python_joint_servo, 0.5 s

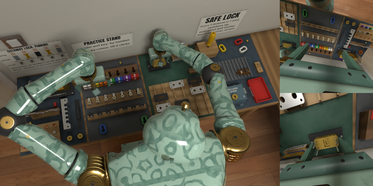R joints 83 14 -87 54 108 -98 70, 605 -134 41, 0 -1 -100, 0 100 -1, 75. L joints 136 46 -112 114 149 -104 95, 418 202 301, 0 -1 -100, 0 100 -1, 110. Torso joints 322. Base. Camera -12 98 1258, 35 -7 -93, -21 -98 0
right.servo_j([1.450, 0.250, -1.517, 0.937, 1.885, -1.709, 1.219])
right.gripper.move(0.075)
left.servo_j([2.378, 0.802, -1.951, 1.994, 2.602, -1.808, 1.651])
left.gripper.move(0.110)
torso.move(0.322)
base.move(0.000, 0.000, 0.000)

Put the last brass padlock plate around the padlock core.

right.servo_j([1.446, 0.248, -1.516, 0.931, 1.882, -1.703, 1.213])
right.gripper.move(0.085)
